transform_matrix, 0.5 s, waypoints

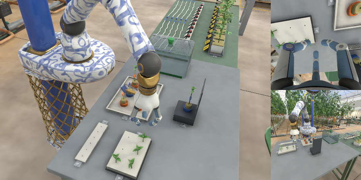R 534 -229 106, -1 1 -100, 55 84 0, 35, tips 0 -25 146, 22 13 146, -22 13 146. Base. Camera 726 -745 719, -32 69 -65, 90 43 3
matrix: -0.835 0.550 -0.007 0.534 0.550 0.835 0.005 -0.229 0.009 0.000 -1.000 0.106; gripper: 0.035; thumb: 0.000 -0.025 0.146; index: 0.022 0.013 0.146; middle: -0.022 0.013 0.146
base: 0.000 0.000 0.000

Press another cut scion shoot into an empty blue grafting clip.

matrix: -0.833 0.553 -0.002 0.547 0.553 0.833 -0.001 -0.264 0.001 -0.002 -1.000 0.088; thumb: 0.000 -0.026 0.146
